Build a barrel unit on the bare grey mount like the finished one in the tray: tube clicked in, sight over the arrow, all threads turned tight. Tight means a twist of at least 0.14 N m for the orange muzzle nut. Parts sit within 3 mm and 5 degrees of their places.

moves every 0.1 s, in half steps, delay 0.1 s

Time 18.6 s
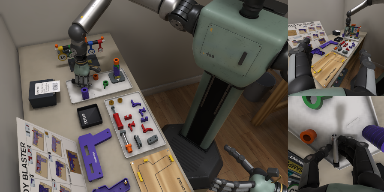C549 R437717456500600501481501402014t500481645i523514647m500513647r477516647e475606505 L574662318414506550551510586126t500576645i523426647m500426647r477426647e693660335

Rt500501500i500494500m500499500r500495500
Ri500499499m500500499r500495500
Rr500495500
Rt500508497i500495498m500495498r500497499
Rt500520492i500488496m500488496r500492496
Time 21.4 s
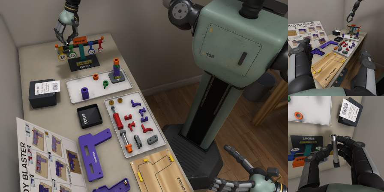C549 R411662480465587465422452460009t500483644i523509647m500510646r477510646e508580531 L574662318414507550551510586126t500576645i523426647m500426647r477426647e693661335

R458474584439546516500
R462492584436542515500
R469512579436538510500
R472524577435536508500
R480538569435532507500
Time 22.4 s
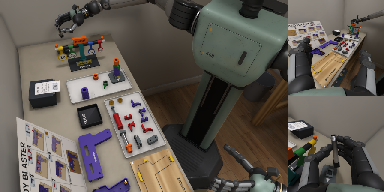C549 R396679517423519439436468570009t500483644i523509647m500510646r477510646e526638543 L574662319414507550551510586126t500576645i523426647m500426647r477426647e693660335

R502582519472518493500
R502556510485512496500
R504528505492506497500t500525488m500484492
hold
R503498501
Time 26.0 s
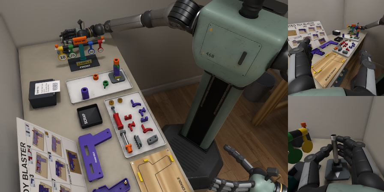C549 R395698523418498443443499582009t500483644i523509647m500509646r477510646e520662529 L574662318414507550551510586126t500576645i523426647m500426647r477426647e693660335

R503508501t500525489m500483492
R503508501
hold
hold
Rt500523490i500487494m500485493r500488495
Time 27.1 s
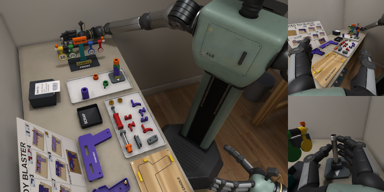C549 R395700524418496443443500582013t500480645i523511647m500511647r477512646e519662528 L574662318414507550551510586126t500576645i523426647m500426647r477426647e693660335

Rt500495500i500506500m500507500r500506500
Rt500494500i500508499m500508500r500507500
Rt500496500r500506500
Rt500499500i500504500
R503482501t500502500
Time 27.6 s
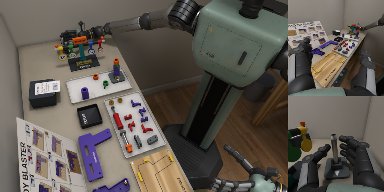C549 R395700524418496443443500582026t500475645i523519646m500519646r477519646e519662528 L574662318414507550551510586126t500576645i523426647m500426647r477426647e693660335

R503460501t500503500
R503438501
R503422501
R508432494
R514458482
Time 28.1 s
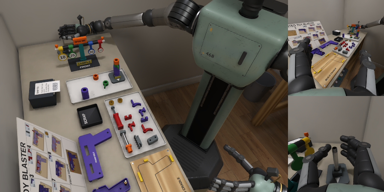C549 R395686523418496443443500582024t500478645i523520647m500520646r477520646e526658534 L574662318414507550551510586126t500576645i523426647m500426647r477426647e693660335

R516480477
R514494478498500501500
R511498486
hold
R502498499
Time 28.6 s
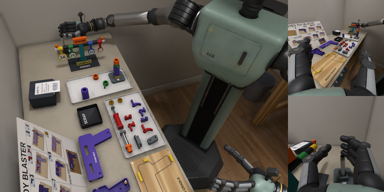C549 R398683518418496443443500582024t500478645i523520647m500520646r477520646e531658535 L574662318414507550551510586126t500576645i523426647m500426647r477426647e693660335

hold
hold
hold
hold
R503504501
R503508501
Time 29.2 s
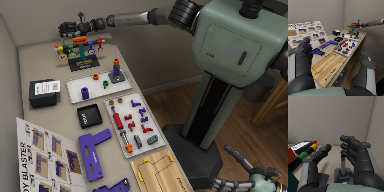C549 R398683518418496443443500582024t500478645i523520647m500520646r477520646e531659535 L574662318414507550551510586126t500576645i523426647m500426647r477426647e693660335

R502510499
R502510499
R503510501
R504514503
R501518502
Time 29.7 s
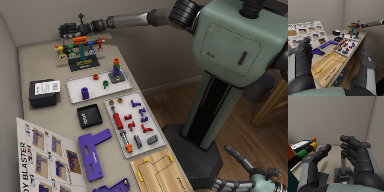C549 R398685518418495443443499582024t500478645i523520647m500520646r477520646e530660534 L574662318414506550551510586126t500576645i523426647m500426647r477426647e693660335

R501522502
R503526501
R502530504
R502534504r500501501
R500538504
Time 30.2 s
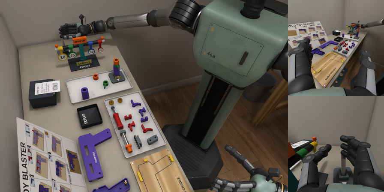C549 R399685518418493443443497582024t500478645i523520647m500520646r477520647e529660533 L575662318414506550551510586126t500576645i523426647m500426647r477426647e693660335

R500542504
R498548505
R498552505
R498556505
R491508504499500498500
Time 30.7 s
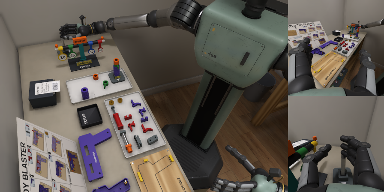C549 R399686518418492443443495582024t500478645i523520647m500520646r477520647e528661532 L575662318414506550551510586126t500576645i523426647m500426647r477426647e693660335

hold
Rr500501500
hold
hold
hold
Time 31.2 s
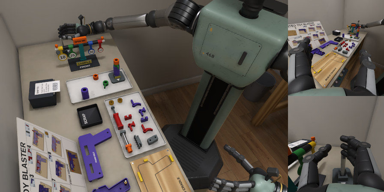C549 R397685518418492443443494582024t500478645i523520647m500520646r477521647e528661533 L574662318414506550551510586126t500576645i523426647m500426647r477426647e693660335

R504498503
R502488504r500499499 L499500503
R501488502
hold
R504496500
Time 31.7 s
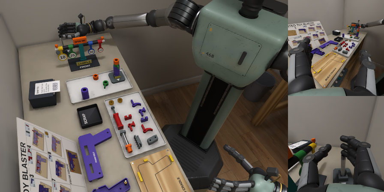C549 R397684518418493443443496582024t500478645i523520647m500520646r477520646e529660533 L574662318414507550551510586126t500576645i523426647m500426647r477426647e693660335

hold
Rt500498500i500502500m500502500r500502500
R504496505502500499500t500494500i500506500m500506500r500505500
R505490511505502496500t500491500i500509500m500509500r500508500
R493474514511506490500t500489500i500511500m500511500r500510500
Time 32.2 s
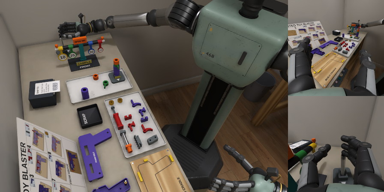C549 R398683519418495443443495582033t500474645i523524647m500525647r477524646e530659535 L574662318414507550551510586126t500576645i523426647m500426647r477426647e693660335

R477460517521508483500t500488500i500512500m500511500r500511500
R458448513531512477500t500490500i500509500m500509500r500509500
R445446510534514473500
R454456506526512476500
R470472503517508485500
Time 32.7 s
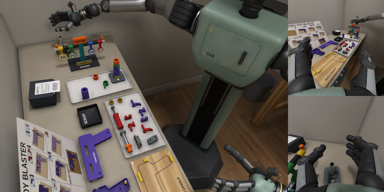C549 R387672522415525454450485585056t500462645i523536647m500536647r477536646e525640542 L574662318414507550551510586126t500576645i523426647m500426647r477426647e693660335

R487486502510504493500
R498494501
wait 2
Ri500501500r500501501
R503498501t500494502i500510501m500506502r500511502
Rt500482504i500528500m500518503r500531500
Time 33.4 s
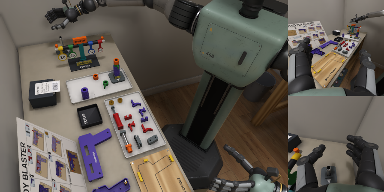C549 R385671522415529457451483585058t500461645i523537647m500537647r477537647e523637542 L574662318414507550551510586126t500576645i523426647m500426647r477426647e693660335

Rt500473502i500553490m500529501r500545495
Rt500471499i500548487m500530498r500546487
Ri500533486m500521497r500533485
Rt500486497i500519488
Ri500511492r500511492
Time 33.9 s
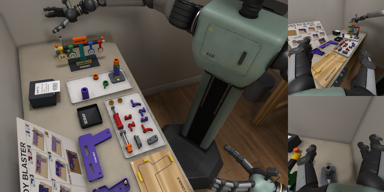C549 R385671522415529457451483585125t500430647i523594636m500572647r477593636e523637542 L574662318414507550551510586126t500576645i523426647m500426647r477426647e693660335

hold
R503496501t500500499m500499500r500506496
R505488496t500505500m500495500e500488504
R506480488503500496500t500508500m500492500e505478506
R509464478504498494500t500510500m500490500
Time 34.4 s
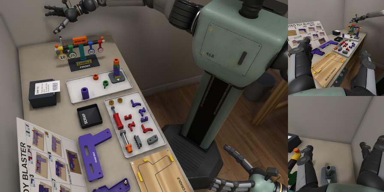C549 R385670522415530457451483585124t500428646i523602629m500570647r477603629e523635543 L574662319414507550551510586126t500576645i523426647m500426647r477426647e693660335

R513454472506498493500t500510499m500490499
R516452464507498492500t500508499m500489499
R521456459507496492500t500507499m500489499
R526462452507494492500t500506500m500490500
R532470450507494492500t500506500m500489501
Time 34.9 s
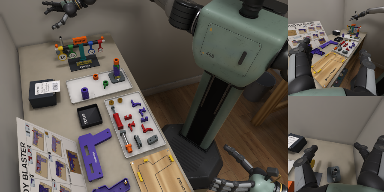C549 R389659512418538457447481583095t500441645i523602629m500553646r477603629e526627545 L574662318414507550551510586126t500576645i523426647m500426647r477426647e693660335

R536478445506494493500t500507500m500489501
R541486441504492494500t500508500m500488500
R543492437504492494500t500509500m500496500
R545500437506492493500t500509500m500496500
R549506435504490494500t500509500m500497500
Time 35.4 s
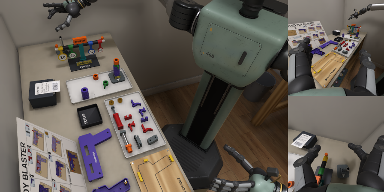C549 R400656496424546455441480579072t500450645i523602629m500540647r477603629e530623547 L574662318414507550551510586126t500576645i523426647m500426647r477426647e693660335

R552514433501488493500t500509500
R554520432501488493500t500500499m500495499
R556526431501486493500t500509499i500498502m500481496r500496503
R556534431501486493500t500501500i500500499m500501500r500499500
R555540430500484491500t500502500m500502501
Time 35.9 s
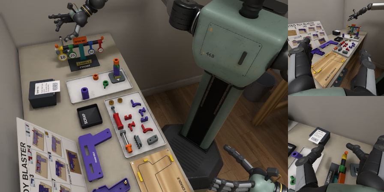C549 R414661478432551448432482571051t500459645i523602630m500528645r477601631e533623547 L574662318414507550551510586126t500576645i523426647m500426647r477426647e693660335

R556544431500484491500t500501500m500509501r500502498
R556550431500484491500i500502498m500504500r500501500e497512499
R555554434498482492500i500502498m500503500e491518495
R553560435498480490500r500500501
R552566438498480490500
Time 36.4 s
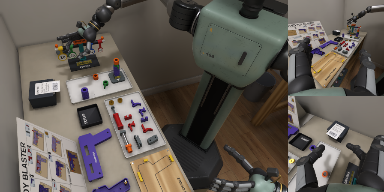C549 R429675459445557438421488560058t500461645i523598633m500536646r477603629e531626547 L574662318414507550551510586126t500576645i523426647m500426647r477426647e693660335

R550570441498480490500i500502498
R547574445497480488500r500501499
R541572452498482487500r500502498
R530554466498486492500
R521532479499490494500
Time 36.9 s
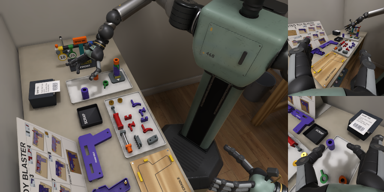C549 R442695444463560429411498545058t500461645i523596635m500537646r477601631e522628544 L574662318414507550551510586126t500576645i523426647m500426647r477426647e693660335

R513516490r500503497e492508497
hold
hold
hold
hold
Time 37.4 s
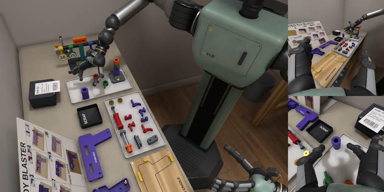C549 R444699442467561428409500542058t500461645i523596635m500537646r477601631e521629543 L574662318414507550551510586126t500576645i523426647m500426647r477426647e693661335

R496512491t500502500i500507494m500498500r500502498
R491526482t500505500m500495500
R488534475i500506495
R486538476t500505500m500495500
R490532478498498501500t500505500m500495500
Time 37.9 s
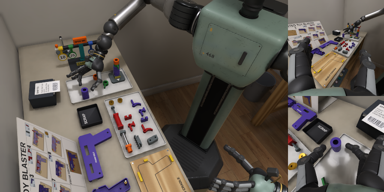C549 R441706437467561428409500542050t500465645i523602630m500532646r477600631e514631540 L574662318414507550551510586126t500576645i523426647m500426647r477426647e693661335

R495524485t500505500m500495500
R499512494t500505500m500495500
Rt500505500m500495500
Rt500505500m500495500
Rt500505500m500495500
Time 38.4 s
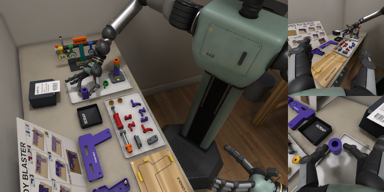C549 R441709435467560427409500541036t500471645i523603629m500525646r477600631e511632538 L574662318414507550551510586126t500576645i523426647m500426647r477426647e693661335

Rt500505500m500495500
Rt500505500m500495500
Rt500501500m500499500
Rt500510496i500498501m500484494r500501499
Rt500520492i500495504m500470486r500498502
Rt500527488i500494505m500461479r500495504
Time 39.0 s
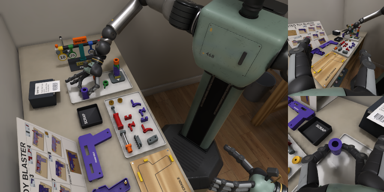C549 R441709435467561427409500541027t500476644i523600631m500521646r477599633e511632538 L574662318414507550551510586126t500576645i523426647m500426647r477426647e693661335

Rt500530486i500494505m500457474r500494505
R501488502t500534482i500494505m500452467r500493505
R500476504500502500500t500535481i500493505m500451466r500494504
R492456517501506502500t500536481i500493505m500450465
R484438532503512505500t500535481i500493504r500495503e537494518
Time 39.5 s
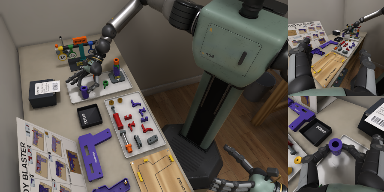C549 R439704436466561428410500543025t500477644i523591639m500520646r477590639e513631540 L574662318414507550551510586126t500576645i523426647m500426647r477426647e693661335

R477426549503518507500i500494504r500494503e548494522
R468422564503520507500e551490523
R461424572504520509500i500496502r500495503e543492517
R458426575502520508500i500498501r500494503e537488513
R455432579502520508500e532486511
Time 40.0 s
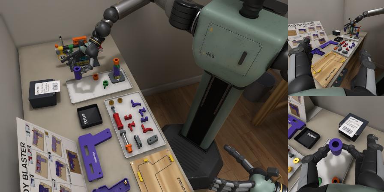C549 R430684453449559438419492558025t500477644i523583643m500521646r477582643e525628545 L574662318414507550551510586126t500576645i523426647m500426647r477426647e693660335

R454436581503518507500i500498501m500449464r500497501e524488509
R457442582503514505500r500498501
R455446583500514504500
R452452587500514504500
R450456590502514504500
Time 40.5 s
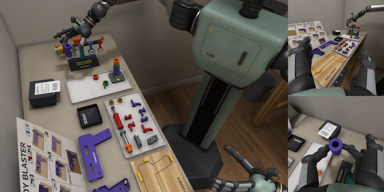C549 R416669476438557447429488570025t500477644i523582644m500520646r477578645e530624547 L574662318414507550551510586126t500576645i523426647m500426647r477426647e693660335

R449464593502514504500
R451472592501512502500
R449482593500512500500
R448490595500514500500
R451506592498514496500
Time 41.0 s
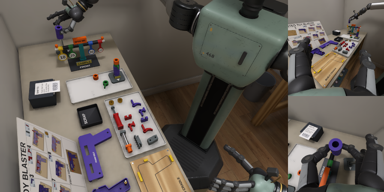C549 R401663501431557455438487577025t500477644i523582644m500520646r477578645e526620546 L574662318414507550551510586126t500576645i523426647m500426647r477426647e693660335

R452522587496516495500
R460544574493518490500
R469558561490520487500
R479552541490516489500
R489536523493512494500
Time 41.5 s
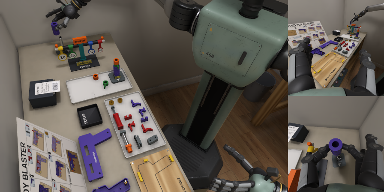C549 R390674519431560461450498586025t500477644i523582644m500520646r477578645e517622543 L574662318414507550551510586126t500576645i523426647m500426647r477426647e693660335

R498516510496506497500
hold
hold
hold
R503498501
hold
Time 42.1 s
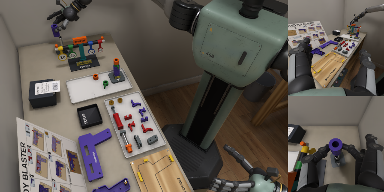C549 R389677520430561462452500588025t500477644i523582644m500520646r477578645e516623542 L574662318414507550551510586126t500576645i523426647m500426647r477426647e693660335

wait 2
R505498502
R510500502
R512502503
R512504503501500502500
R512504503
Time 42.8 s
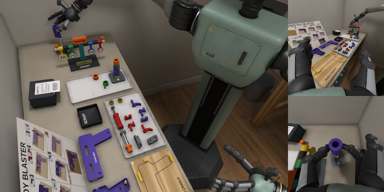C549 R391678520430561462452500588025t500477644i523582644m500520646r477578645e518623543 L574662318414507550551510586126t500576645i523426647m500426647r477426647e693660335

R511504504
R512504506501500502500
R512504503
R512504501
R507506501
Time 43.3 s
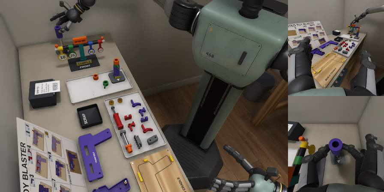C549 R393680521430560462452499588025t500477644i523582644m500520646r477578645e520624544 L574662318414507550551510586126t500576645i523426647m500426647r477426647e693660335

R504508503
R501508502
R503504501
hold
hold
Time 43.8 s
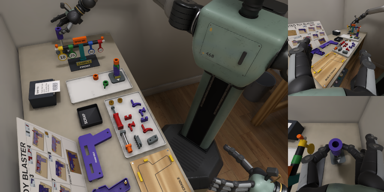C549 R393682521430560462452499588025t500477644i523582644m500520646r477578645e520625544 L574662318414507550551510586126t500576645i523426647m500426647r477426647e693660335

R503498501
R503500501
R502514499
R502534499
R503550501
R503564501
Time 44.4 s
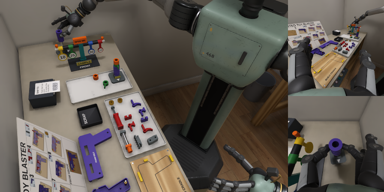C549 R393689521430560462452499588025t500477644i523582644m500520646r477578645e519628543 L574662318414507550551510586126t500576645i523426647m500426647r477426647e693660335

R503566501499500503500
R502558499
R503542501
R502522499e497520493
R502506499e500516496
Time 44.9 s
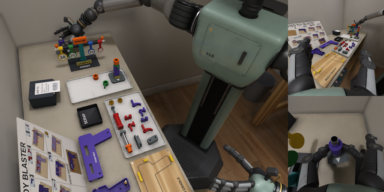C549 R393702521429559462452499588025t500477644i523582644m500521646r477578645e518635540 L574662318414507550551510586126t500576645i523426647m500426647r477426647e693660335

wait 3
Rt500522491i500499500m500465482
R504500503t500504499i500499500m500493498
Rt500499500i500501500m500500501
Ri500501500
Rt500499500m500500499
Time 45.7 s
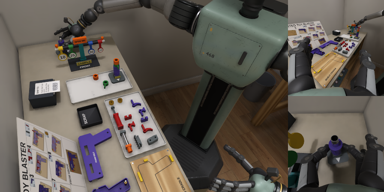C549 R393702522429559462452499588030t500475644i523582644m500523647r477578645e518636540 L574662318414507550551510586126t500576645i523426647m500426647r477426647e693660335

R505498502m500500499
R509490505t500496500m500503499
R514478507t500491500i500509494m500509500r500511494
R524458509504498503500t500488500i500515490m500511500r500514492
R531440510509492505500t500492501i500515489m500508501r500515491
